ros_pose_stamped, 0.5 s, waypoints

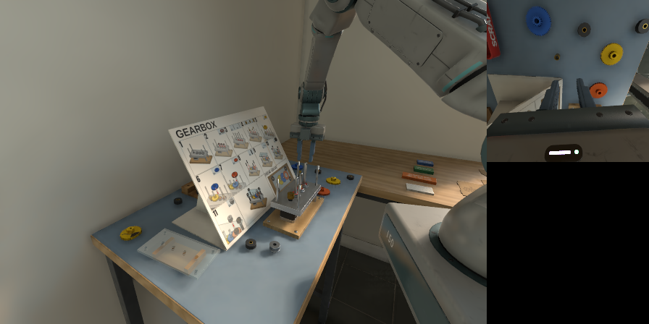R 323 -473 942, 0 1 -100, -98 20 0, 30. Base. Camera 345 320 1231, 24 -90 -37, -97 -25 -1
pose: {position: {x: 0.3227, y: -0.4729, z: 0.9418}, orientation: {x: -0.631, y: 0.776, z: 0.002, w: 0.001}}
gripper: {position: 0.0298}
base: {forward: 0.0000, left: 0.0000, turn_left: 0.000}

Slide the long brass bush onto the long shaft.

pose: {position: {x: 0.3378, y: -0.5108, z: 0.8994}, orientation: {x: -0.644, y: 0.765, z: 0.000, w: 0.003}}
